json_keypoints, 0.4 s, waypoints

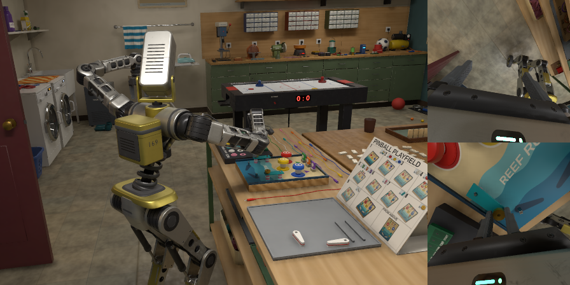R 545 -142 90, 0 0 -100, -97 -23 0, 25. L 293 448 359, 0 0 -100, 0 -100 0, 110. Base. Camera -912 -1145 748, 71 63 -32, 66 -75 -3
{"right": {"points": [545.6, -141.7, 209.6, 567.1, -136.3, 89.6, 523.3, -146.7, 89.7]}, "left": {"points": [293.5, 447.9, 479.2, 293.5, 383.0, 359.1, 293.5, 513.0, 359.2]}, "base": [0.0, 0.0, 0.000]}

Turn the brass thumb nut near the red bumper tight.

{"right": {"points": [545.4, -140.3, 209.7, 563.3, -139.6, 89.6, 527.1, -140.9, 89.7]}, "left": {"points": [293.6, 447.9, 479.1, 293.6, 383.0, 359.1, 293.6, 513.0, 359.2]}, "base": [0.0, 0.1, 0.000]}
